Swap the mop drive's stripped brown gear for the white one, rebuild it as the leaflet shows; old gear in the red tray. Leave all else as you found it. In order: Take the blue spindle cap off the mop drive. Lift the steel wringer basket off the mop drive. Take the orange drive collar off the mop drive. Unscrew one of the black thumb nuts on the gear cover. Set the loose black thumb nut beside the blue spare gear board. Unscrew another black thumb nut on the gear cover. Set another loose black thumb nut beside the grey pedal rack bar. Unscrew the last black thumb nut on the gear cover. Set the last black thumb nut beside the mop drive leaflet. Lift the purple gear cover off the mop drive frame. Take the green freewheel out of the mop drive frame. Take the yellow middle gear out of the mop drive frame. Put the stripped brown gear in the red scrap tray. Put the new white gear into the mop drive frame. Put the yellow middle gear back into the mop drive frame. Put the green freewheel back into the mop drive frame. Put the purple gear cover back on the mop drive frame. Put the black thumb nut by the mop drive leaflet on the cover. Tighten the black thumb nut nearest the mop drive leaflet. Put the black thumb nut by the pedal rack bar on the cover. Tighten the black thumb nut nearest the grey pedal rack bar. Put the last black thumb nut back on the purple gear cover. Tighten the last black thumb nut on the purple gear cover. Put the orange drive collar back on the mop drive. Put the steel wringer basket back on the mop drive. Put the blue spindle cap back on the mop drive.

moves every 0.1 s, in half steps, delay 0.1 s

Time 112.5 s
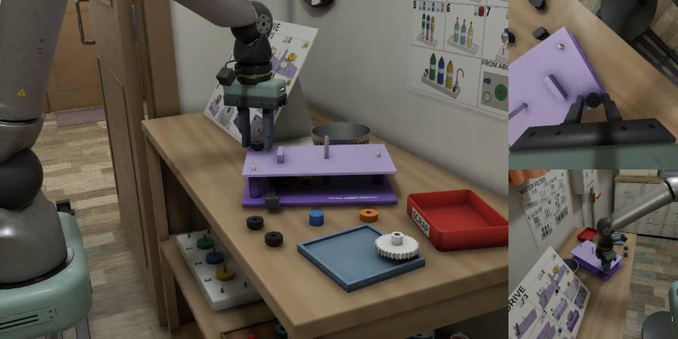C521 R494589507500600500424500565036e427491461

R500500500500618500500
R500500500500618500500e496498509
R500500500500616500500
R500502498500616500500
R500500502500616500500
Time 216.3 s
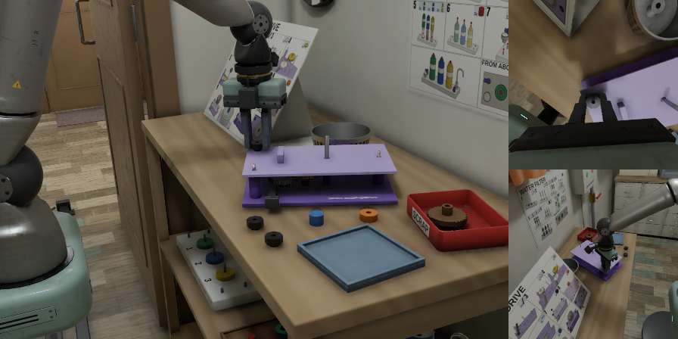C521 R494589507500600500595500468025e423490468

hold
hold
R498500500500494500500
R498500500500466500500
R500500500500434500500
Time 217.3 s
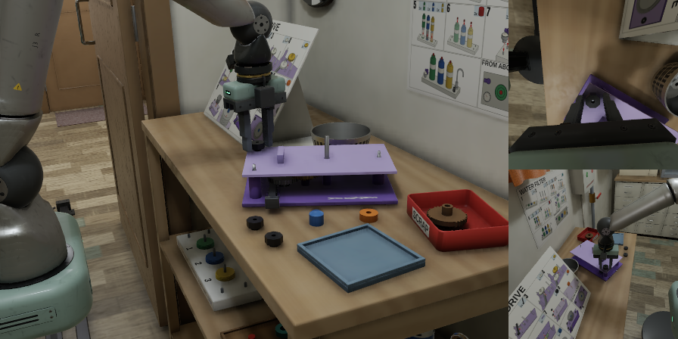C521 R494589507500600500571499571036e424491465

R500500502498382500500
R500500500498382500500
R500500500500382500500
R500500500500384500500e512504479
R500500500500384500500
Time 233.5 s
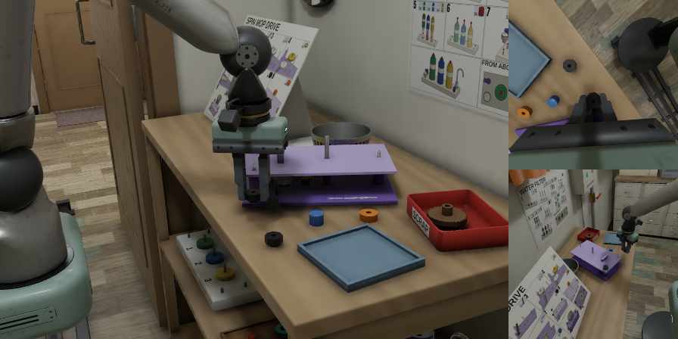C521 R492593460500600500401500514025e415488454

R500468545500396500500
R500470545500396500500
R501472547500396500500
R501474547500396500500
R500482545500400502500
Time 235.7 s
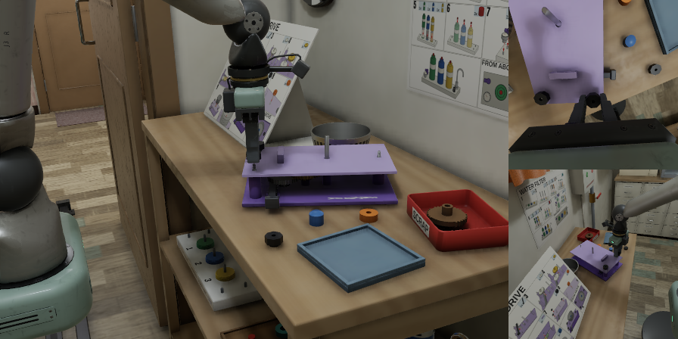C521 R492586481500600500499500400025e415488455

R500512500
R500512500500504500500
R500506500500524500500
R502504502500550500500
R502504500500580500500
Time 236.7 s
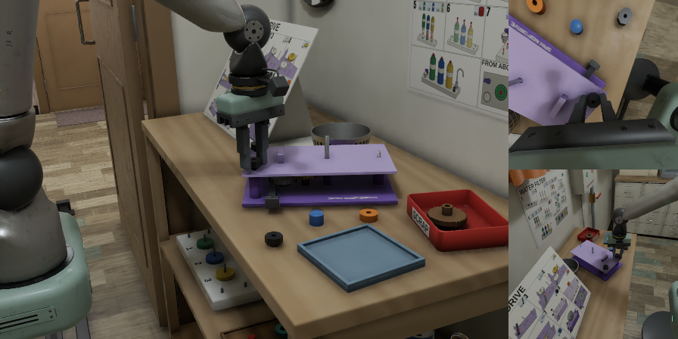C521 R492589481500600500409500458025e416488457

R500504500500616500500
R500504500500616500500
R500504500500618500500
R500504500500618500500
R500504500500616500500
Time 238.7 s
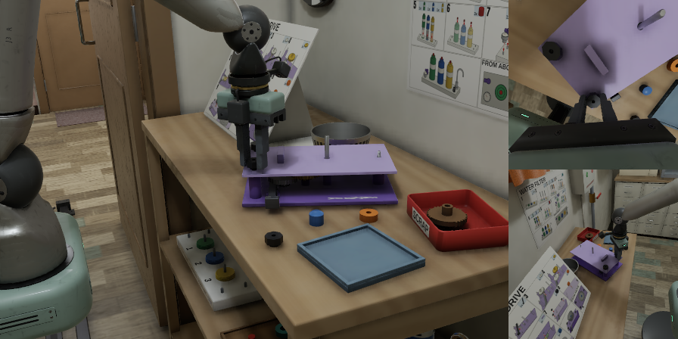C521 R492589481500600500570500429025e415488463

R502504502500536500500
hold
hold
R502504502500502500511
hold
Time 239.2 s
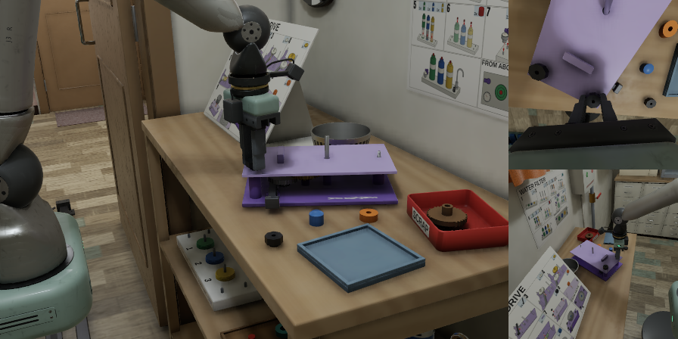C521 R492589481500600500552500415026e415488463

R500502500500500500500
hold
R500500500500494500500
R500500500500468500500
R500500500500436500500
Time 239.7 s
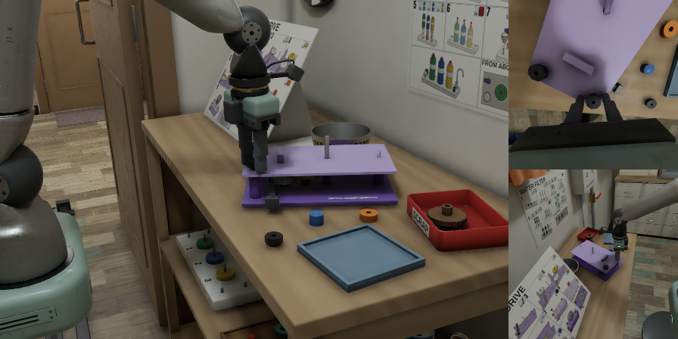C521 R492589481500600500553500415036e415488463

R500500500500410500500
R500500500500392500500
R500498500500384500500
R500498500500382500500
R500500500500384500500
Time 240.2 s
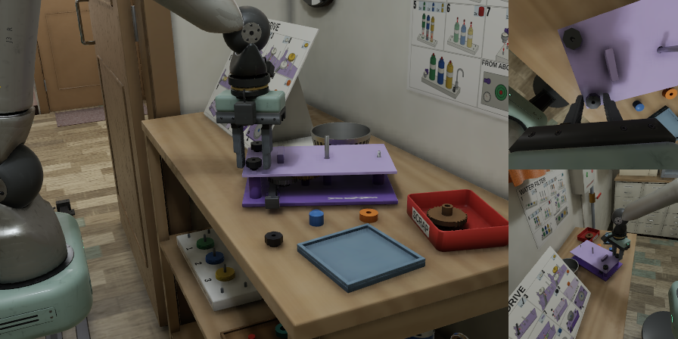C521 R492589481500600500599500486036e415488462

R500500500500384500500
R500500500500382500500
R500500500500382500500
R500500500500384500500e506500489
R500500500498384500500
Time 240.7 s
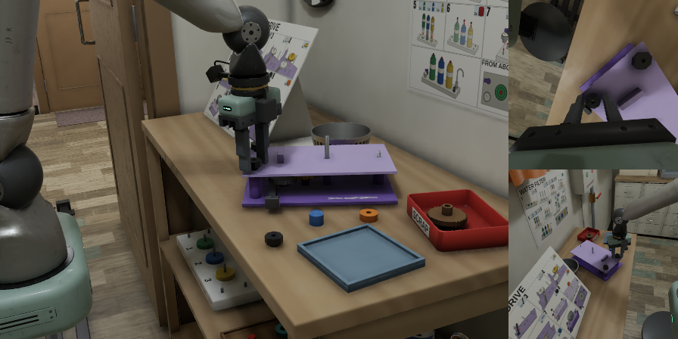C521 R492589481501600500556499583036e415488462

R500500498500384500500
R500500502500382500500
R500500500500384500500
R500500500500384500500
R500498500500382500500
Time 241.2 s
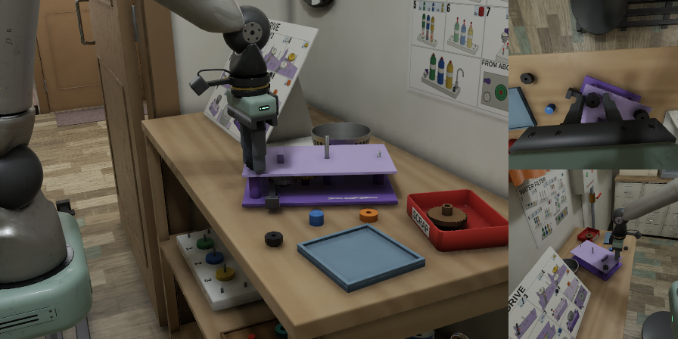C521 R492589481500600501441500581036e416488459

R500498500498382500500
R500500500498384500500
R500500500500384500500
R500500500502382500500
R500500500500384500500
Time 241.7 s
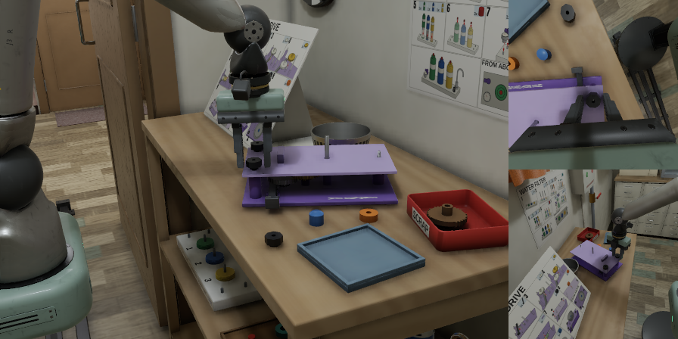C521 R492589481500600500400500493036e416488458

R502500500500384500500e504502487
R500500500500386500500
R500500498500400500500
R500500500500420500500
R500500500500456500500
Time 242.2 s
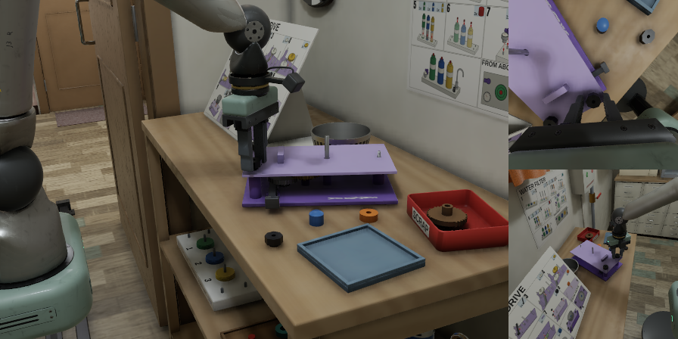C521 R492589481500600500457500410036e417488456

R500500500500486500500
hold
hold
R500500500500500500464
hold
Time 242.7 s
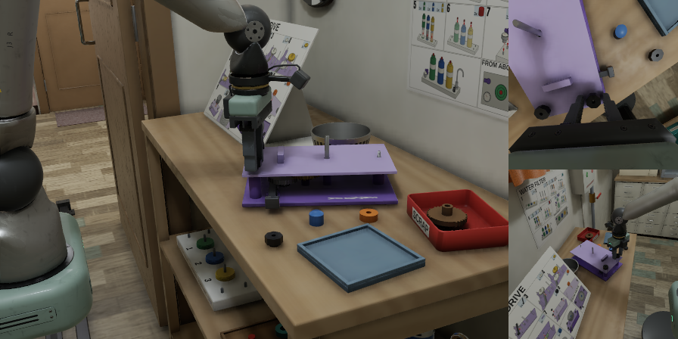C521 R493589481500600500476500403030e417488455

hold
hold
R500500500500518500500
R500500500500550500500
R500500500500578500500
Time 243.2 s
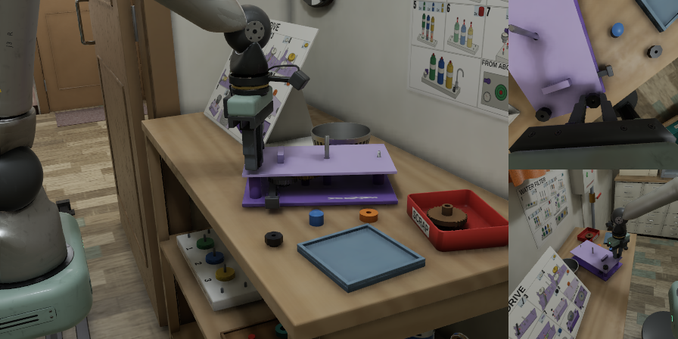C521 R492589481500600500466500406025e417488455

R500500500500600500500
R500500502500614500500
R500500502500618500500
R500500502500616500500
R500500502500616500500
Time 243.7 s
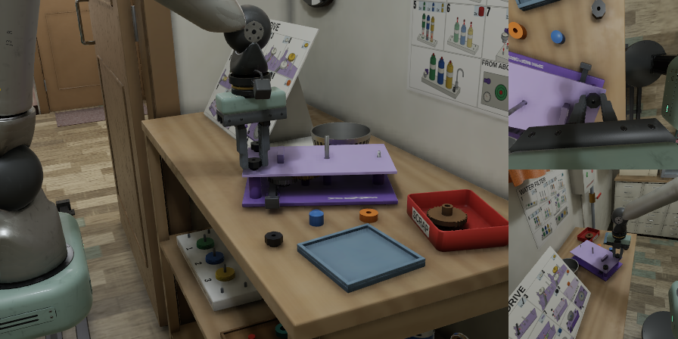C521 R492589481500600500402500478025e416488458

R500500502500616500500
R500500502500618500500
R500500502500618500500
R502500502500616500500
R502500502500616500500
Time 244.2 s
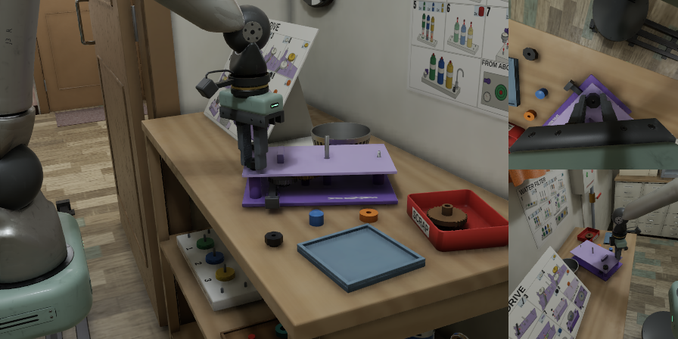C521 R492589481500600500438500578025e415488460

R502500502500618500500
R502500502500618500500
R502500502500616500500
R502500500500616500500e502500498
R502500500500618500500
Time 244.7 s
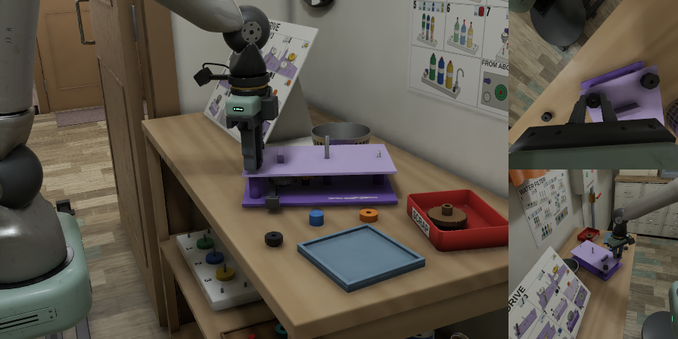C521 R492589481500600500552500585025e415487461

R502500500500618500500
R502500500500616500500
R502500500500616500500
R502500500500618500500
R502500500500618500500
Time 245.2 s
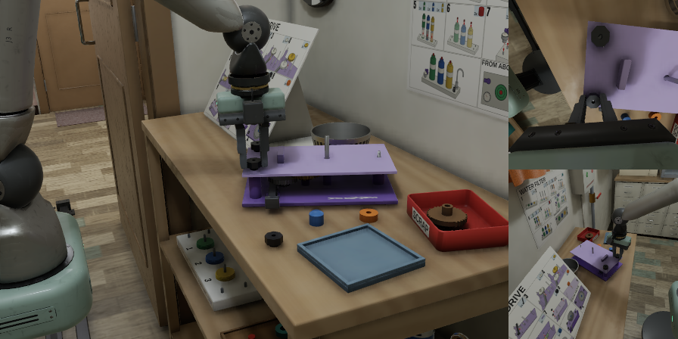C521 R492589481500600500600500502025e415487462

R500500500500618500500
R500500500500608500500
R500500500500590500500
R500500500500562500500
R500500500500528500500
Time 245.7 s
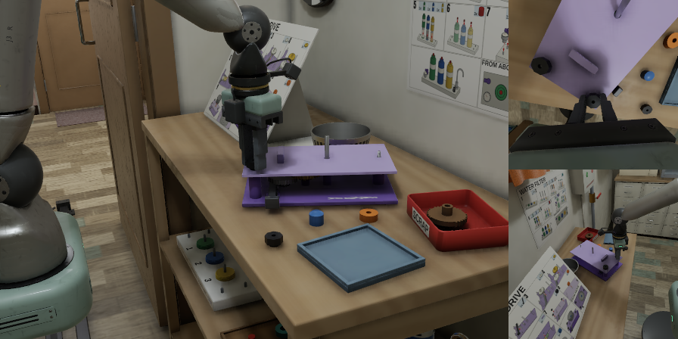C521 R492589481500600500558500418025e415487463

hold
hold
R500500500500500500511
hold
hold
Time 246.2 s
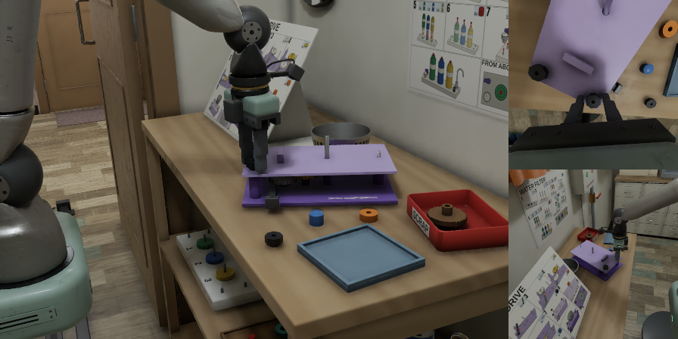C521 R492589481500600500552500414036e415487463

hold
R500500500500496500500
R500500500500468500500
R500500500500436500500
R500500500500408500500
R500500500500392500500
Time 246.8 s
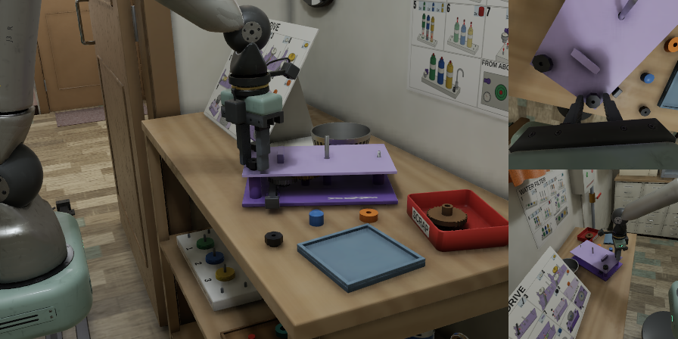C521 R492589481500600500571500430036e415487463

R500500500500386500500
R500500500500384500500
R500500498500384500500
R500500500500382500500
R500500500500382500500e504502489
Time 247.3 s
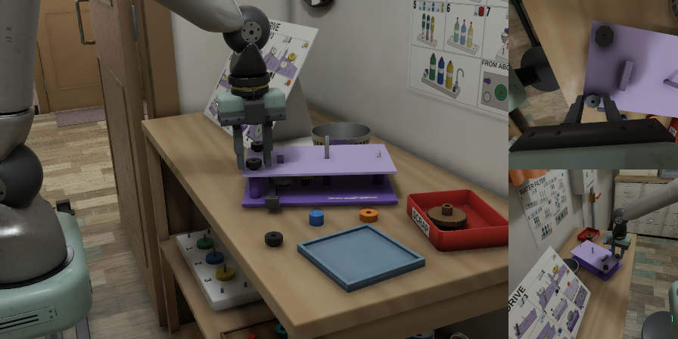C521 R492589481501600500592500540036e415487462

R500500500500384500500
R500500500500384500500
R500500502500382500500
R500500500498382500500
R500500500498384500500
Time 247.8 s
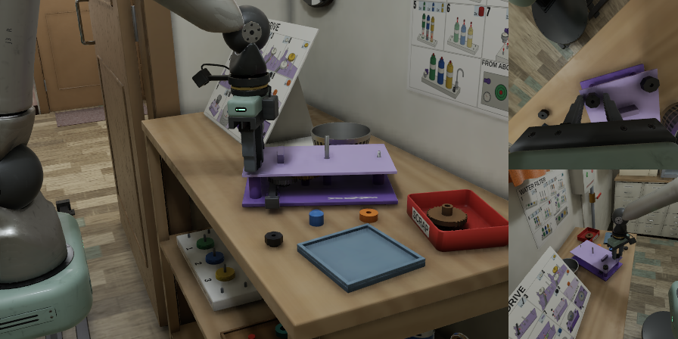C521 R493589481500600500504500600036e415488460

R500500500500384500500
R500500498500384500500
R500500500500382500500
R500500500500382500500
R500500500500384500500
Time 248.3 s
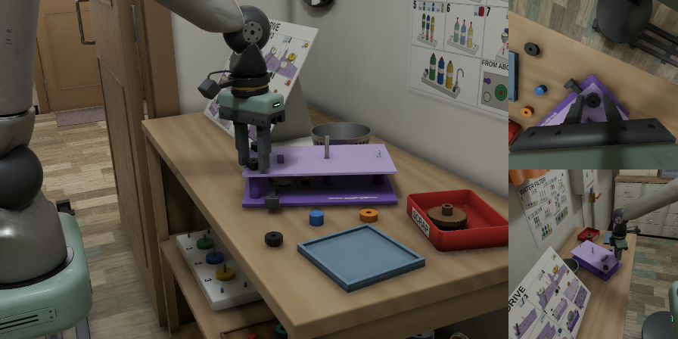C521 R493589481500600500412500547036e416488459

R500500500500384500500e504502487
R500500500500382500500
R500500500500382500500
R500500502500384500500
R500500498500386500500
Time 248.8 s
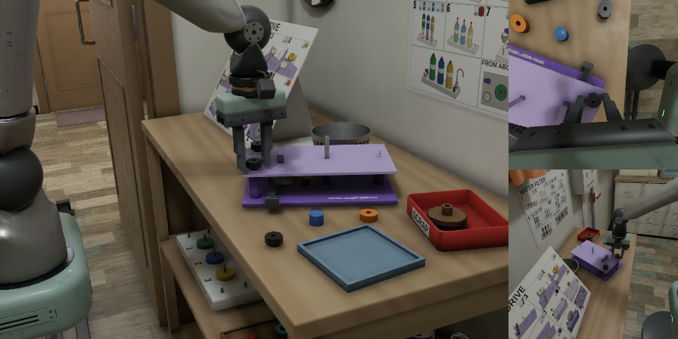C521 R492589481500600500413500451036e416488457

R500500500500400500500
R500500500500422500500
R500500500500456500500
R500500500500486500500
hold
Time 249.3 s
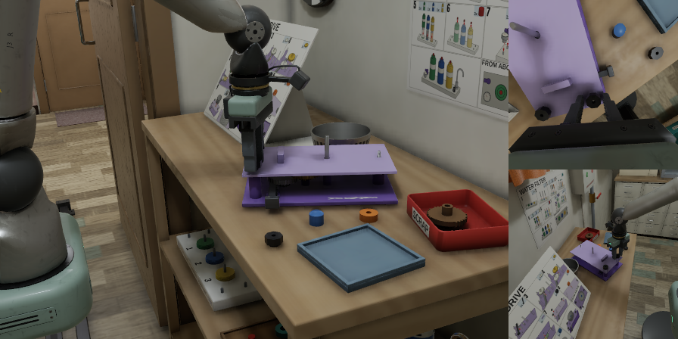C521 R492589481500600500475500403036e417488455

hold
R500500500500500500464
hold
hold
hold
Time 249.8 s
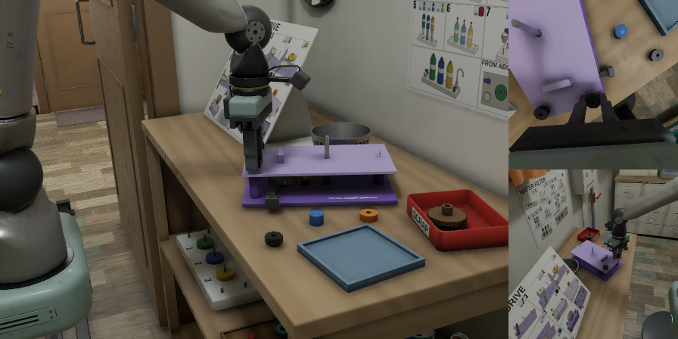C521 R493589481499600500476500403025e417488455

R500500500500506498500
R500500500500532498500
R500500500500564500500
R500500500500590500500
R500500500500608500500
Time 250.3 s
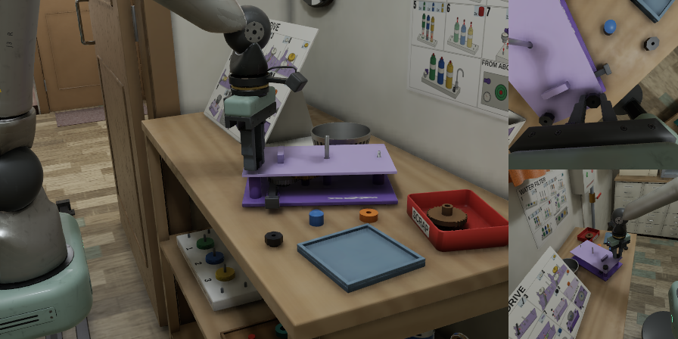C521 R493589481500600500452500412025e417488456

R500500500500616500500
R500500502500616500500
R500500502500616500500
R500500502500618500500
R500500502500618500500
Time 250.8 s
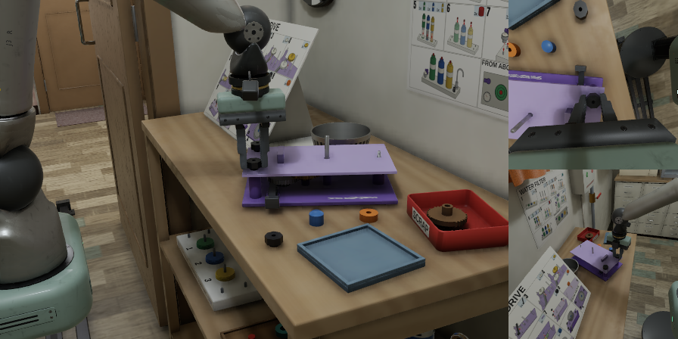C521 R492589481500600500400500500025e416488458

R502500502500618500500
R502500502500616500500
R502500502500616500500
R502500502500618500500
R502500502500618500500
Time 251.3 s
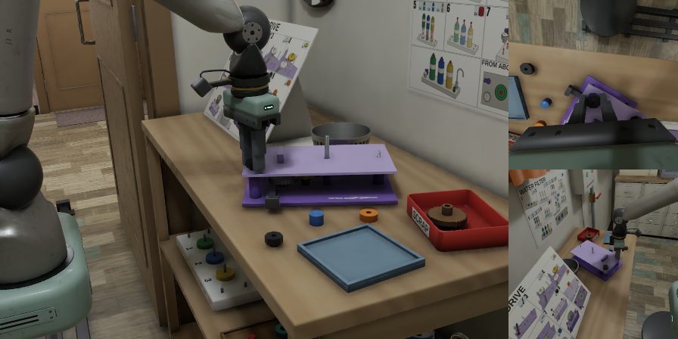C521 R492589481500600500456500590025e415488460

R502500500500616500500
R502500500500616500500e502500498
R502500500500618500500
R502500500500618500500
R502500500500616500500
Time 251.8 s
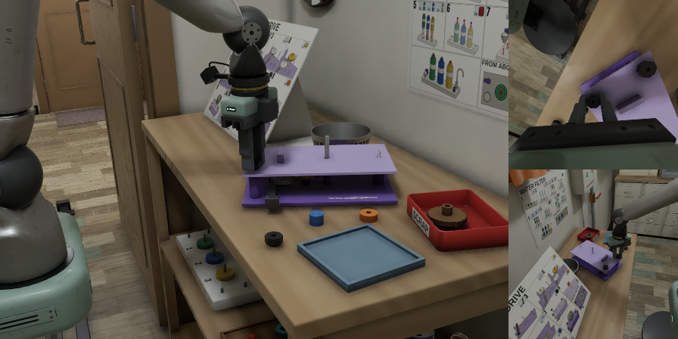C521 R492589481500600500570500571025e415488461

R502500500500616500500
R502500500500616500500
R502500498500618500500
R502500498500618500500
R500500498500614500500
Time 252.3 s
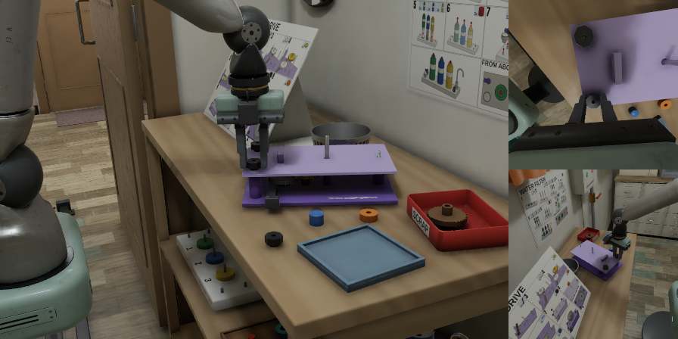C521 R492589481500600500598500479025e415488462

R500500498500600500500
R500500498500580500500
R500500498500546500500
hold
hold
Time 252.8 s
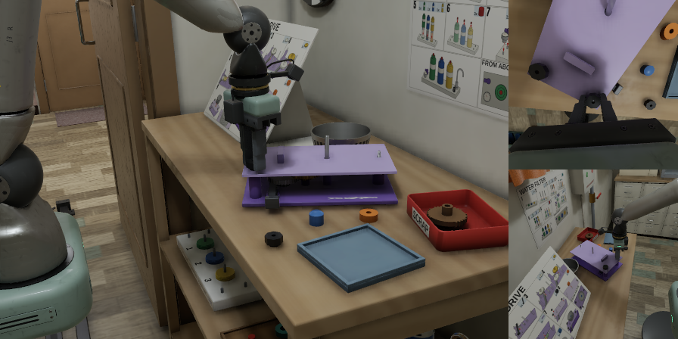C521 R493589481500600500552500415025e415488463

hold
R500500500500500500511
hold
hold
hold
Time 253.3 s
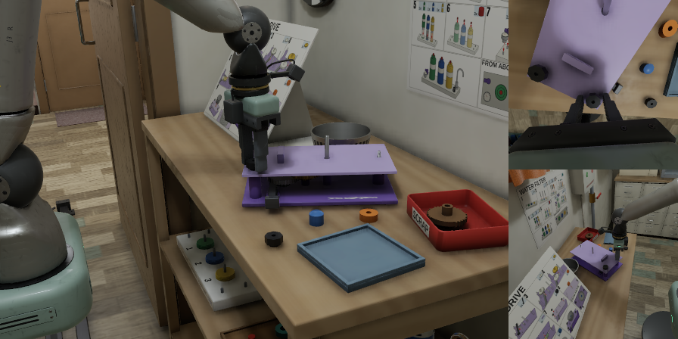C521 R493589481500600500551500414036e415488463

R500500500500482500500
R500500500500450500500
R500500500500420500500
R500500500500398500500
R500500500500388500500
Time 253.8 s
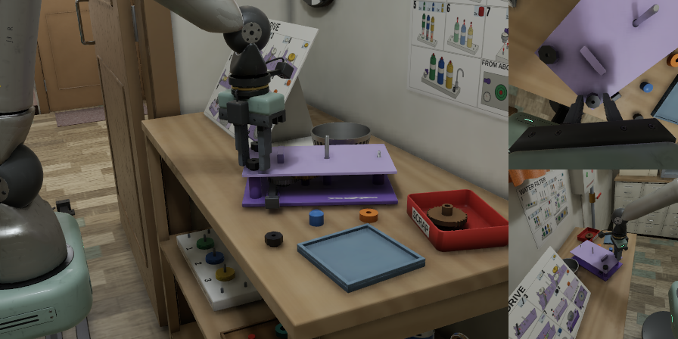C521 R493589481500600500584500445036e415488463

R500500500500384500500
R500500500500384500500
R500500500500384500500
R500500500500382500500e504500489
R500500500500382500500
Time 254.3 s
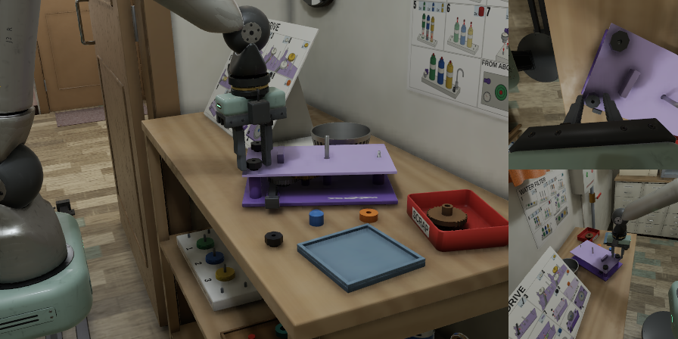C521 R493589481500600500580499559036e415488461

R500500498500384500500
R498500502498384500500
R500500500498384500500
R500500500500382500500
R500500500500382500500
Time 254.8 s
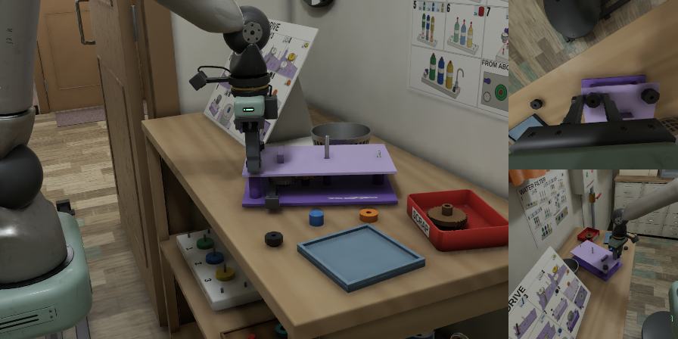C521 R492589481500600500493500600036e415488460

R500500500500382500500
R500500500500384500500
R500500498500384500500
R500500500500382500500
R500500500500384500500
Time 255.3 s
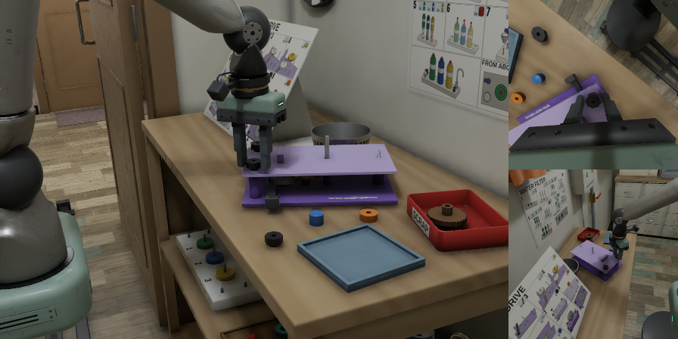C521 R492589481500600500404500526036e416488459

R500500500500384500500e504502487
R500500500500384500500
R502500500500382500500
R500500502500382498500
R500500500500392500500
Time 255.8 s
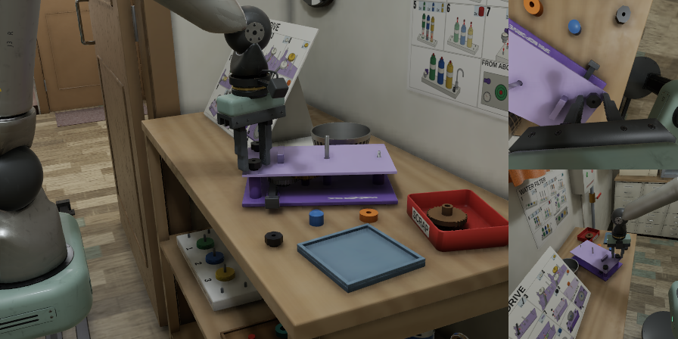C521 R493589481500600500426500433036e417488457

R500500500500410500500
R500500500500438500500
R498500500500472500500
hold
hold
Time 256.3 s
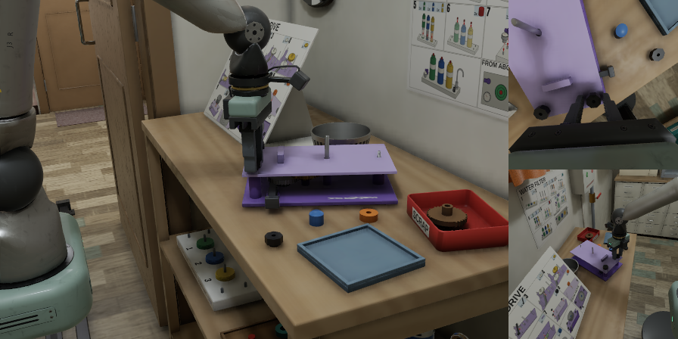C521 R492589481500600500476500403036e417488455

hold
R500500500500500500464
hold
hold
hold
R502500500500518500500
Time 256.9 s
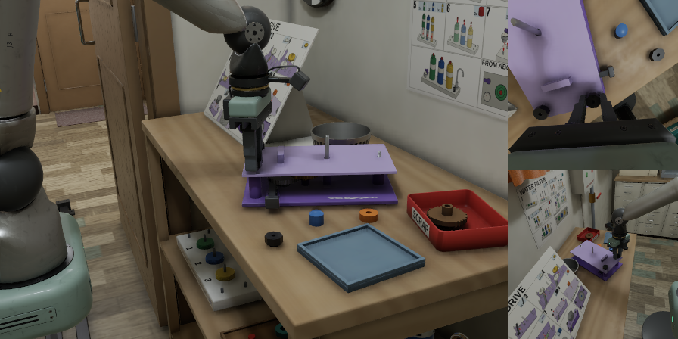C521 R492589481500600500476500403025e417488455

R502500500500548500500
R502500500500578500500
R500500500500602500500
R500500500500614500500
R500500500500616500500
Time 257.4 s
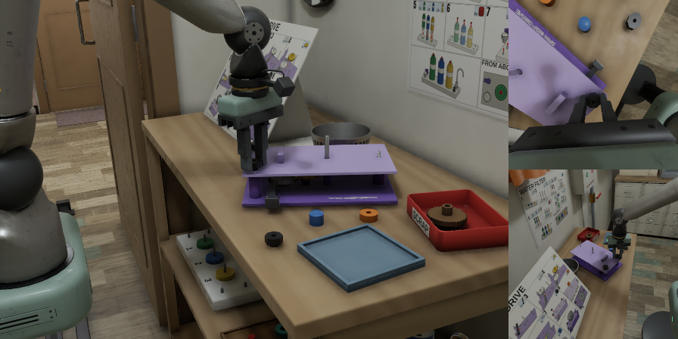C521 R492589481500600500422500438025e417488457

R502500500500618500500
R502500500500618500500
R502500500500616500500
R500500500500616500500
R500500500500618500500
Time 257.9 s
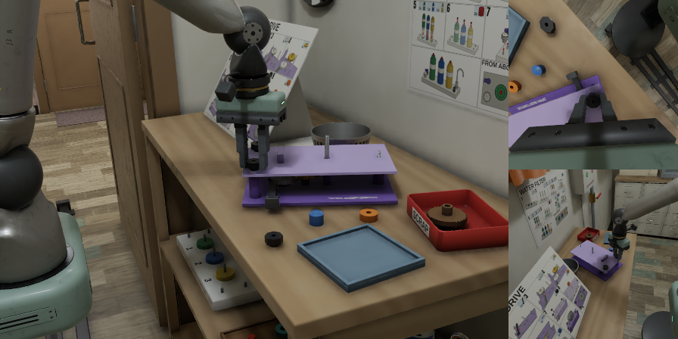C521 R492589481500600500410500543025e416488459

R502500500500618500500
R502500500500616500500
R502500500500616500500
R502500500500618500500e502500498
R502500500500618500500
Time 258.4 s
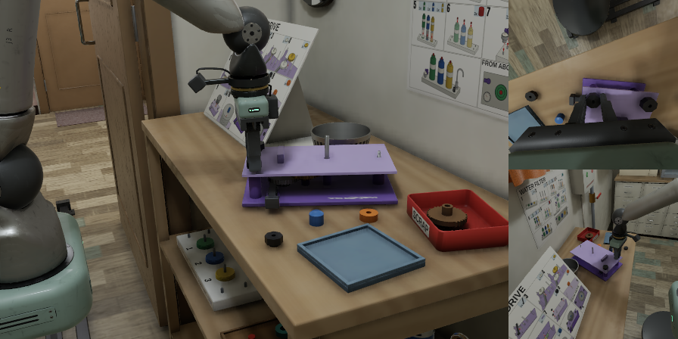C521 R492589481500600500499500600025e415488461

R502500500500618500500
R502500500500616500500
R502500500500616500500
R502500500500618500500
R502500500500618500500
